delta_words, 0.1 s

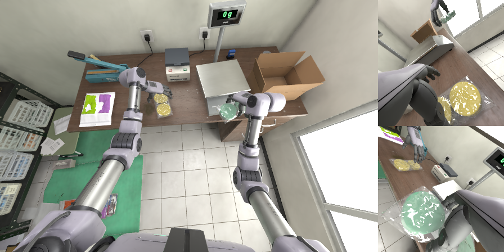R 246 612 346, -2 100 2, -52 -3 85, 74, tips 16 -2 124, 24 87 125, 5 88 125, -14 84 122, -36 83 109. L -180 672 440, 0 100 0, -96 0 -27, 96, tips 15 22 118, 27 -116 119, 5 -117 119, -17 -116 116, -42 -111 97. Base. Camera 1525, 0 93 36, 100 0 0

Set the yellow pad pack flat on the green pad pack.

R right 0 close 15t499507500i500498500m500501500r500497500l500500500 L down 1t500499500i500501500m500501500r500501500l500501500 B500500500
